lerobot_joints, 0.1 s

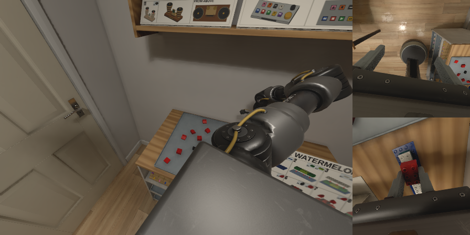R joints 66 117 -115 80 -45 19 47, 13 -785 93, 0 1 -100, 18 -98 0, 30. L joints 137 6 -134 68 -79 56 138, 585 186 483, 0 0 -100, 0 -100 0, 110. Torso joints 808. Base. Head -54 41. Camera 99 -69 692, 44 -61 -66, -81 -58 0
{"right_j1.pos": 65.8, "right_j2.pos": 117.0, "right_j3.pos": -115.2, "right_j4.pos": 79.7, "right_j5.pos": -44.8, "right_j6.pos": 18.6, "right_j7.pos": 47.4, "right_grip.pos": 28, "left_j1.pos": 136.7, "left_j2.pos": 5.9, "left_j3.pos": -133.6, "left_j4.pos": 67.6, "left_j5.pos": -78.6, "left_j6.pos": 56.1, "left_j7.pos": 138.5, "left_grip.pos": 100, "t1.pos": 808.3, "forward.pos": 0.0, "left.pos": 0.0, "turn_left.pos": 0.0, "pan.pos": -54.4, "tilt.pos": 41.3}

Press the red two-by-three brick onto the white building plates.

{"right_j1.pos": 66.3, "right_j2.pos": 118.6, "right_j3.pos": -121.2, "right_j4.pos": 75.3, "right_j5.pos": -40.7, "right_j6.pos": 22.6, "right_j7.pos": 38.9, "right_grip.pos": 0, "left_j1.pos": 136.7, "left_j2.pos": 5.6, "left_j3.pos": -134.0, "left_j4.pos": 67.1, "left_j5.pos": -78.7, "left_j6.pos": 56.5, "left_j7.pos": 138.1, "left_grip.pos": 100, "t1.pos": 807.4, "forward.pos": 0.0, "left.pos": 0.0, "turn_left.pos": 0.0, "pan.pos": -54.3, "tilt.pos": 41.3}
